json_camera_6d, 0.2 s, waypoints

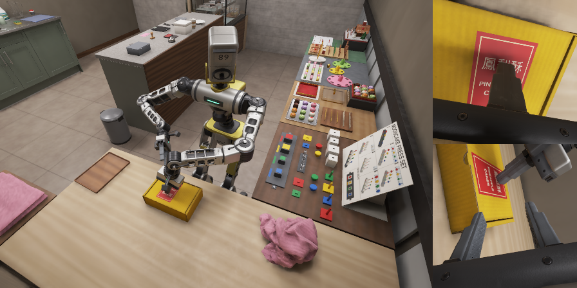R -260 84 1074, 15 85 -51, -12 -50 -86, 50. L -225 216 994, -27 72 64, -88 -45 13, 0. Base. Camera 1780, 0 -72 -69
{"right": {"position": [-0.260, 0.084, 1.074], "rotation": [0.981, -0.193, -0.026, -0.121, -0.499, -0.858], "gripper": 0.050}, "left": {"position": [-0.225, 0.216, 0.994], "rotation": [-0.377, 0.530, -0.759, -0.884, -0.450, 0.125], "gripper": 0.000}, "base": [0.000, 0.000, 0.000]}

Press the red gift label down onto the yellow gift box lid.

{"right": {"position": [-0.288, 0.060, 1.066], "rotation": [0.986, -0.168, 0.020, -0.081, -0.575, -0.814], "gripper": 0.050}, "left": {"position": [-0.217, 0.210, 1.010], "rotation": [-0.377, 0.532, -0.758, -0.885, -0.449, 0.125], "gripper": 0.000}, "base": [0.000, 0.000, 0.000]}
